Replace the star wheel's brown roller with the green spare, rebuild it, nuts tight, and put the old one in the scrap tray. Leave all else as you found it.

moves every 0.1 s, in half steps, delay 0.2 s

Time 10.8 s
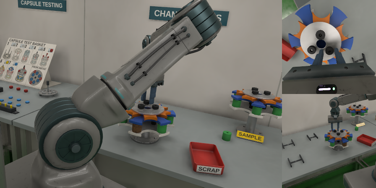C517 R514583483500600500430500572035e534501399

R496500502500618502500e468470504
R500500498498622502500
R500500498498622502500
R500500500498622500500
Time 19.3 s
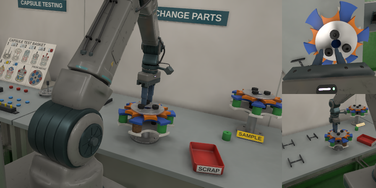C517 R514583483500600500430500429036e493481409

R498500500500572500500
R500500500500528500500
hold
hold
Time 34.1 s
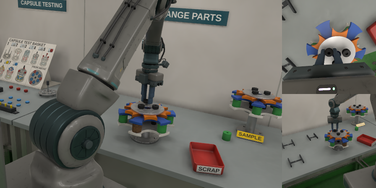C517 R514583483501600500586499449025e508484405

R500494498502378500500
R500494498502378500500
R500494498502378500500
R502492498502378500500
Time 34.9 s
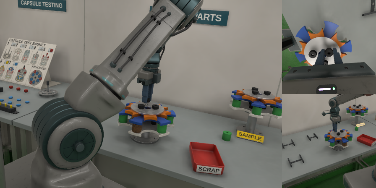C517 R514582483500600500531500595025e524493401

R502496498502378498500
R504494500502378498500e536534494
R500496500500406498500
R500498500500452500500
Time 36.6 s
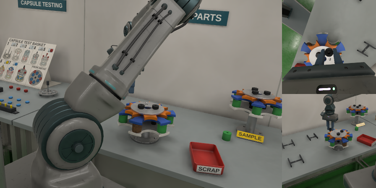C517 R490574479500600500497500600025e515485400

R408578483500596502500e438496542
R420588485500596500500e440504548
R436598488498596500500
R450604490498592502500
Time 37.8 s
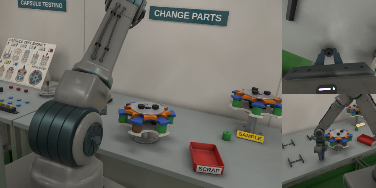C517 R460617473500600500599500516025e490492423

hold
R500500500
R500504500
R500506500
R500500500
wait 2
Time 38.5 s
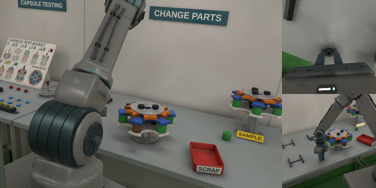C517 R460618473500600500599500516025e489492424

hold
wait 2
R500500500500500500516
hold
hold
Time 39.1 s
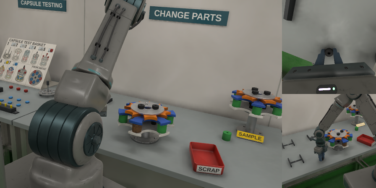C517 R460618473500600500599500516028e489492424

hold
R500496500
R500482500
R502466500500506500500
R504450498500536500500
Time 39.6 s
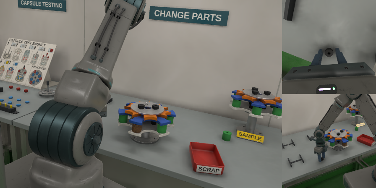C517 R460617473500600500599500516041e489492423

R508438498498570500500
R516428498498594500500
R528424498498604500500
R538426496500608500500
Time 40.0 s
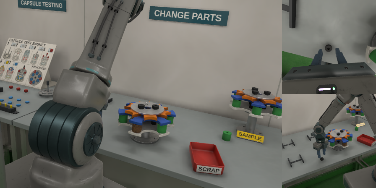C517 R462606473500600500598500482041e486484415

R546430496500610500500e486464450
R552436496498610500500
R560440496498610500500
R566446496498608500500
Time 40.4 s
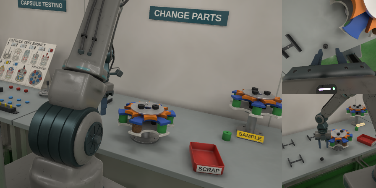C517 R470590472500600500555500417041e482475404

R570450494500608500500
R574458494500610500500
R576464494500610500500
R580472495498610500500
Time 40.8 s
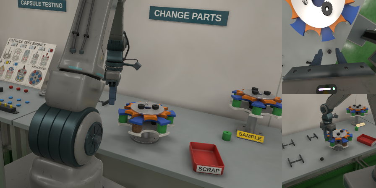C517 R484579471500600500478500402041e480472398

R580478495498608500500
R576492494498600498500
R566506494500588498500e514506510
R544514498500564500500
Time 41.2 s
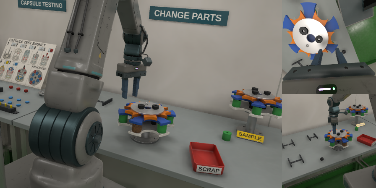C517 R500573470499600500415500447041e481471397

R522516498500540500500
R506512498500520500500
hold
hold
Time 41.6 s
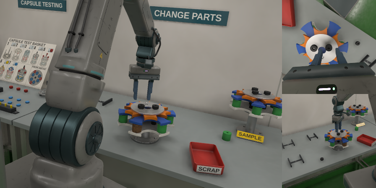C517 R508576470500600500401500487041e483472399

hold
R500514502
R500530502
R500538500
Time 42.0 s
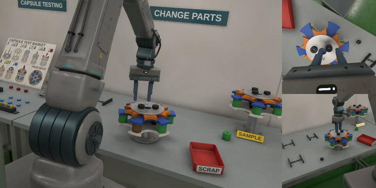C517 R508576470500600500401500488041e483472399

R500534500
R500522500
R500508500500500500460
R500500500500500500460
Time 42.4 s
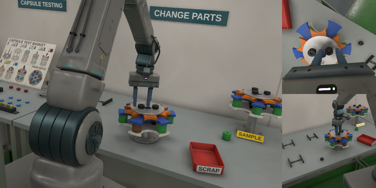C517 R508583470500600500401500488041e484475403

R500498498500500498474
hold
R500498498500492500500
R500498500500450500500
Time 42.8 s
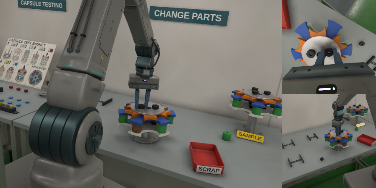C517 R508584470500600500401500488025e484475403

R500498500500404500500
R500498500500382500500
R500498500502378500500
R500498500502378500500
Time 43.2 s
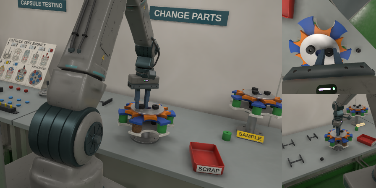C517 R508584470500600500411500455025e486475402

R500496500502378500500
R500496500502376500500e534502486
R500496500502376500500
R500496500502378500500
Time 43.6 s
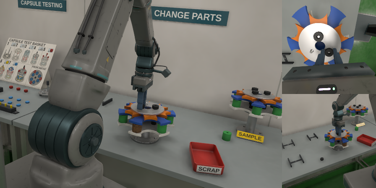C517 R508584470500600499491499400025e493475400

R500496500502378500500
R500496500502378500500
R500494500502378502500
R500494500502378502500
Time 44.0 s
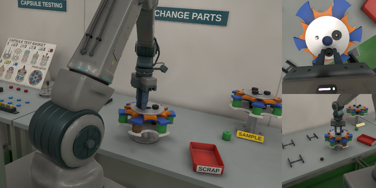C517 R508584470501600499572499431025e499476398

R500494500502378500500e538510486
R500494500502378500500
R500494500502378502500
R500492500502378500500
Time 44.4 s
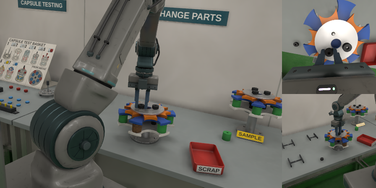C517 R508584470501600499599499513025e507478396

R500492500502378500500
R500492500502378500500
R500492500502378500500e548522486
R500490500502378500500
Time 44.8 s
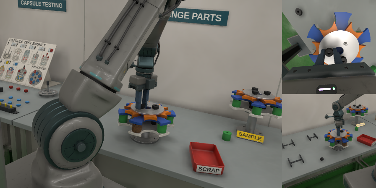C517 R508585470500600499552501585025e515482394

R500490502504376500500
R500490502504376500500
R500490502504386500500
R502490502504428500500
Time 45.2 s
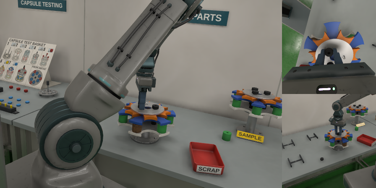C517 R508585470500600499465501594025e525488392

R502490502502472500510
R502490502502496500500
hold
R498502498
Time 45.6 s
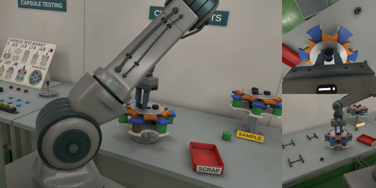C517 R508584470501600499429501570035e528490391

R498502498500508500500
R498502498500550502500
R498502500500596502500e468478504
R498500500498618502500
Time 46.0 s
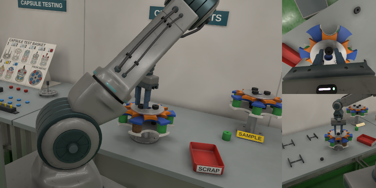C517 R508584470500600500433500575035e526489391

R500500500498622502500
R500500500498622500500
R500500498498622500500
R500500500498622500500e462480508
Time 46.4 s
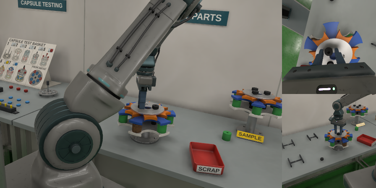C517 R508584470500600500512500599035e517483393

R500500500500622502500
R500502500500622502500
R500500498498622500500
R500500498498622500500
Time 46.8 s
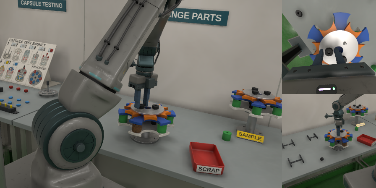C517 R508584470500600500585500553035e508479395

R500500500498622500500
R500502500500622502500e472492510
R500500500500622500500
R500500498498622500500
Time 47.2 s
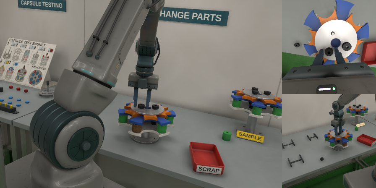C517 R508583470500600500594500466035e500476397

R500500500498622500500
R500500500500622500500
R502500500500622500500e478496506
R500500500500622500500
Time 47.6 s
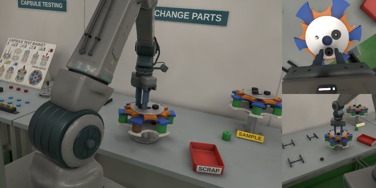C517 R508584470500600500533499405035e494475399

R500502500500622500500
R500502500500622500500
R500500498500622500500
R500500498500622500500
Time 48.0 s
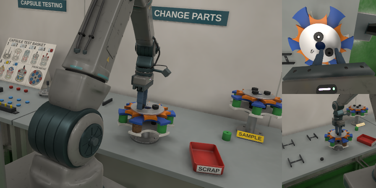C517 R508584470500600500447500415035e488475401

R500500500500614500500
R500500500500572500500
R500500500500528500500
hold
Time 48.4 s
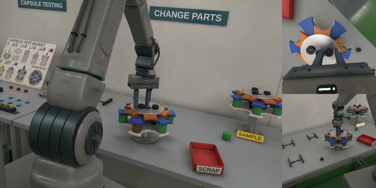C517 R508584470500600500401500483035e483474403

hold
R502500500500498500464
hold
hold
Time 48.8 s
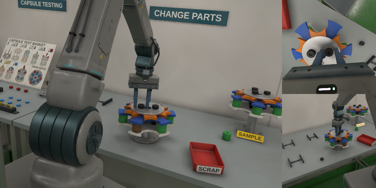C517 R508584470500600500401500488035e483474403

hold
R500500500500492500500
R500498500500450500500e518500494
R500498500500406500500
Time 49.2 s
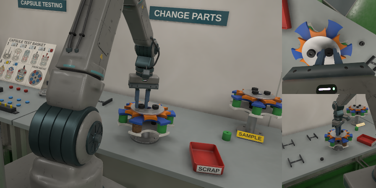C517 R508584470500600500401500486025e483474403

R500498500500382500500
R500498500500378500500
R500498500500378500500
R500498500500378500500
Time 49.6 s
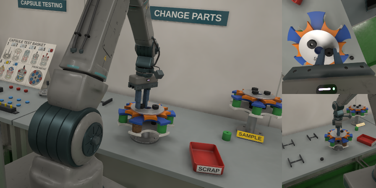C517 R508584470500600500439500420025e489475401

R500498500502378500500
R500496500502378500500
R500496500502376500500e532504486
R500496500502376500500
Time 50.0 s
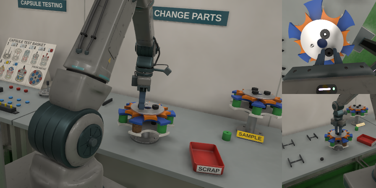C517 R508584470500600499524499403025e494475399

R500496500502378500500
R500496500502378500500
R500496500502378500500
R500494500502378500500
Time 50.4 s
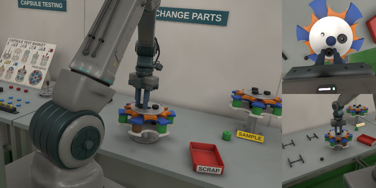C517 R508584470501600499591499458025e501477397

R500494500502378500500e542512486
R500494500502378500500
R500494500502378500500
R500492500502378500500
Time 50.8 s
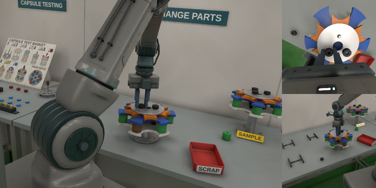C517 R508584470501600500589500545025e509479395

R500492500502378500500
R500492500502378500500
R500492500502378500500
R500490500504378500500e548528486
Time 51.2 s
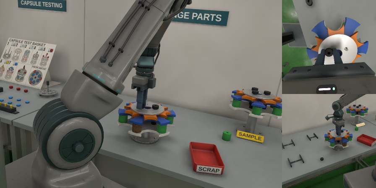C517 R508584470500600499521501598025e517483393

R502490502504378500500e550532486
R502490502504386500500e546530488
R502490502504426500500
R502490502502472500511
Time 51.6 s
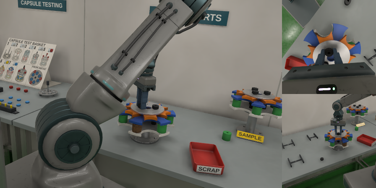C517 R508584470500600499438501579025e527490392

R500490502502496500500
hold
R500502498
R500502498500508500500
